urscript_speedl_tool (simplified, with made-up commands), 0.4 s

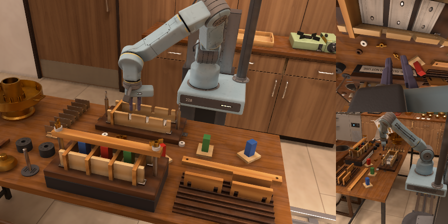R -108 563 968, 0 100 0, 99 0 11, 18. Base. Camera 704, 3 51 86, 100 -5 0

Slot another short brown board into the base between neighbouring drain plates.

speedl(in_tool([-0.231, 0.163, -0.005, 0.01, 0.00, -0.80]), a=5)
rq_move(185)
set_base([0.000, 0.000, 0.000])
